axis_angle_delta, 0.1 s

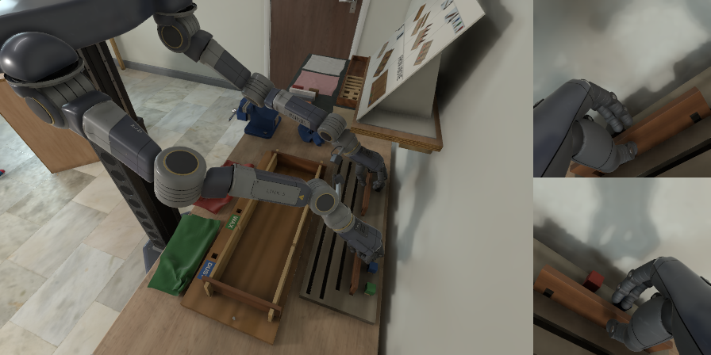R 770 -117 72, 14 0 -99, 99 0 14, 20, tips 15 29 124, 23 64 125, 6 64 125, -10 40 66, -21 39 60. L 768 142 71, 26 0 -97, -97 0 -26, 19, tips 15 -30 125, 23 -64 125, 6 -64 125, -10 -40 66, -22 -39 59. Base. Camera 642 -518 720, -23 64 -74, 94 35 1

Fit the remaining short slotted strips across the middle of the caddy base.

right position: 0.0 0.0 -0.4; rotation: -0.83 -0.55 0.07 0.1; thumb: 0.0 0.0 0.0; middle: 0.0 0.0 0.0; ring: 0.0 0.0 0.0; little: 0.0 0.0 0.0
left position: 0.0 0.0 -0.4; thumb: 0.0 0.0 0.0; index: -0.1 0.0 0.0; middle: 0.0 0.0 0.0; ring: 0.0 0.0 -0.1; little: 0.0 0.0 0.0
base: 0.0 0.0 0.0
